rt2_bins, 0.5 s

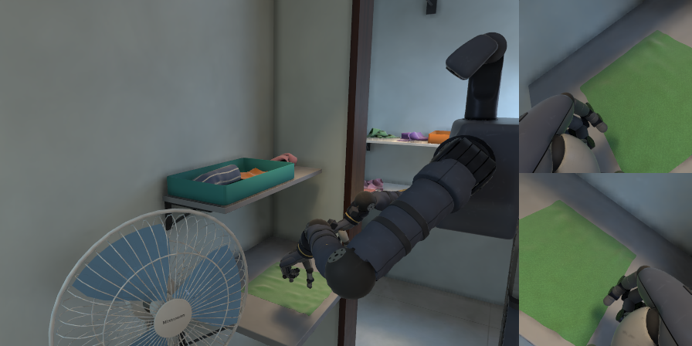R 453 -97 854, -11 17 -98, 99 12 -9, 34, tips 15 13 124, 15 80 125, 6 43 74, -10 40 66, -22 39 60. L 476 141 855, -10 -16 -98, -98 17 7, 34, tips 15 -14 124, 15 -81 125, 6 -44 74, -10 -40 66, -22 -39 59. Base. Camera 19 1109 1419, 52 -83 -21, -85 -53 0

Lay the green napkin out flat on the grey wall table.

0 104 129 122 127 131 137 167 128 128 128 128 128 128 128 128 128 128 128 128 128 128 128 91 130 120 128 133 119 165 128 128 128 128 128 128 128 128 128 128 128 128 128 128 128 128 128 128
